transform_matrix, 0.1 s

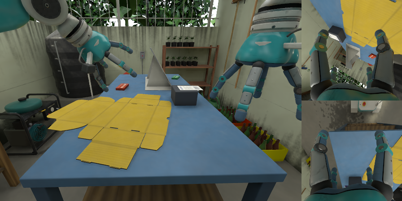R 420 -201 171, 0 -1 -100, 70 71 0, 126, tips 0 -73 123, 73 0 123, 0 73 123, -73 0 123. L 599 104 209, 58 -45 -68, -47 49 -73, 126, tips 0 73 123, 73 0 123, 0 -73 123, -73 0 123. Base. Head 0 22. Camera 169 0 277, 93 0 -38, 0 -100 0
right matrix: -0.709 0.705 0.004 0.420 0.705 0.709 -0.005 -0.201 -0.007 -0.001 -1.000 0.171; gripper: 0.126; thumb: 0.000 -0.073 0.123; index: 0.073 0.000 0.123; middle: 0.000 0.073 0.123; ring: -0.073 0.000 0.123
left matrix: -0.660 -0.473 0.583 0.599 -0.747 0.488 -0.451 0.104 -0.071 -0.733 -0.676 0.209; gripper: 0.126; thumb: 0.000 0.073 0.123; index: 0.073 0.000 0.123; middle: 0.000 -0.073 0.123; ring: -0.073 0.000 0.123
base: 0.000 0.000 0.000
head: 0.001 0.385

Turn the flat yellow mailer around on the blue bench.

right matrix: -0.709 0.705 0.005 0.420 0.705 0.709 -0.006 -0.201 -0.007 0.000 -1.000 0.171; index: 0.073 0.000 0.124
left matrix: -0.602 -0.617 0.508 0.585 -0.798 0.488 -0.354 0.130 -0.029 -0.618 -0.786 0.194
head: -0.002 0.386
